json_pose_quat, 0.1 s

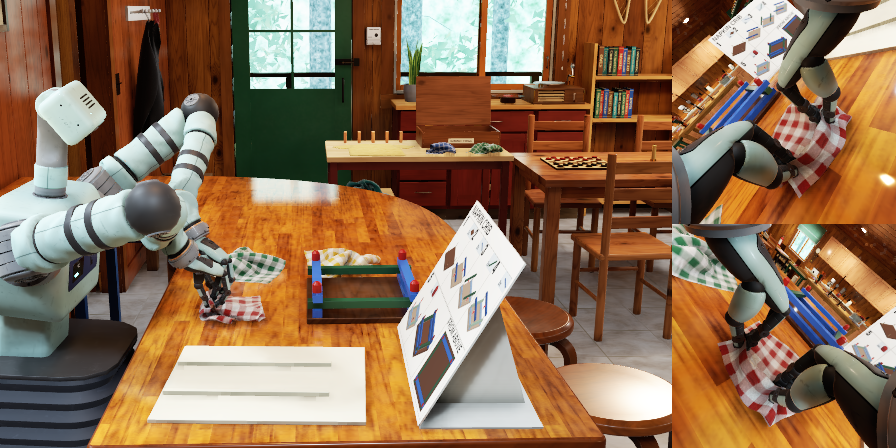R 386 -16 1033, -3 11 -99, 95 30 1, 0, tips 12 32 105, 19 42 106, 4 48 104. L 383 62 1033, -2 -10 -99, -97 25 0, 0, tips 13 -34 104, 18 -43 106, 3 -47 104. Base. Camera 695 -1695 1626, -3 97 -24, 100 3 0
{"right": {"position": [0.386, -0.016, 1.033], "rotation": [0.042, -0.589, -0.806, -0.036], "gripper": 0.000, "thumb": [0.012, 0.032, 0.105], "index": [0.019, 0.042, 0.106], "middle": [0.004, 0.048, 0.104]}, "left": {"position": [0.383, 0.062, 1.033], "rotation": [0.038, 0.613, -0.788, 0.033], "gripper": 0.000, "thumb": [0.013, -0.034, 0.104], "index": [0.018, -0.043, 0.106], "middle": [0.003, -0.047, 0.104]}, "base": [0.000, 0.000, 0.000]}

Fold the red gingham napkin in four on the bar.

{"right": {"position": [0.383, -0.016, 1.031], "rotation": [0.042, -0.590, -0.806, -0.033], "thumb": [0.017, 0.060, 0.091], "index": [0.014, 0.020, 0.094], "middle": [0.004, 0.043, 0.101]}, "left": {"position": [0.380, 0.063, 1.030], "rotation": [0.039, 0.614, -0.788, 0.031], "thumb": [0.016, -0.060, 0.090], "index": [0.015, -0.021, 0.094], "middle": [0.003, -0.043, 0.102]}}
